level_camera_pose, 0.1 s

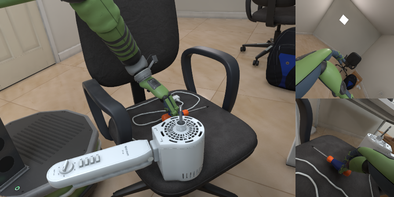R 13 511 732, 12 99 8, 62 -1 -78, 21, tips 27 49 144, 23 87 145, 6 83 146. L -294 -27 1281, 96 27 -11, -15 12 -98, 118, tips 15 27 141, 23 -110 144, 6 -110 144. Camera 987, -5 52 86, 100 10 0
R503628433512599508562499422021t500500500i500500500m500500500 L426493570596527489485512402118t500500500i500500500m500500500

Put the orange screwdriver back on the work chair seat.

R503633433512599508562499422006t500535487i500478497m500485496
